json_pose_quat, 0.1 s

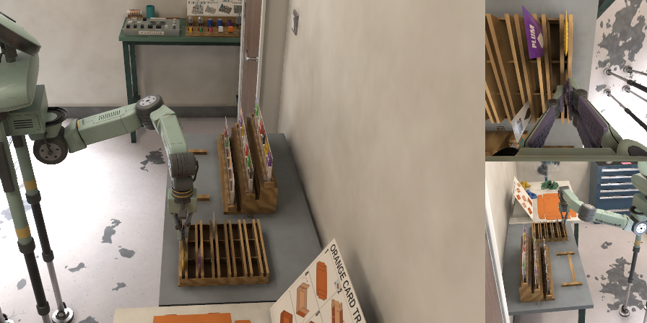R 606 -403 96, -1 0 -100, -99 17 1, 5. Base. Camera 438 -1566 1108, 24 81 -54, 97 -26 4
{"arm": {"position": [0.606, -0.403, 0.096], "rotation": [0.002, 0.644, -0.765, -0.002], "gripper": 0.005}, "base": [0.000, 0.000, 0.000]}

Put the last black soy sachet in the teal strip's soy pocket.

{"arm": {"position": [0.606, -0.403, 0.107], "gripper": 0.000}}
